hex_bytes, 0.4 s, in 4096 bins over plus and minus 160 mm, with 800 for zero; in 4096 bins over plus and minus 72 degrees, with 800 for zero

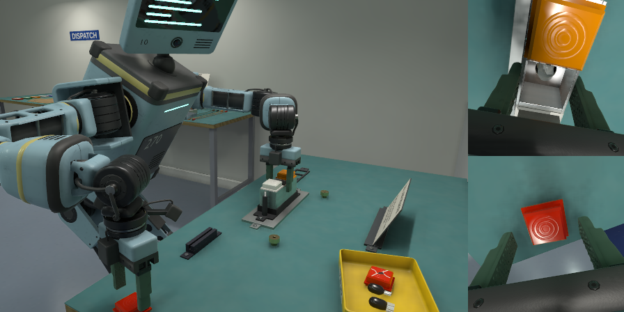R -181 396 512, -2 100 0, 73 1 -68, 70. L 137 372 964, 1 100 0, 86 -1 -52, 50. Base. Camera 442, 0 28 96, 100 0 0

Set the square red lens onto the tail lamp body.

8068069068008008005DE80080080080080080092D800800800
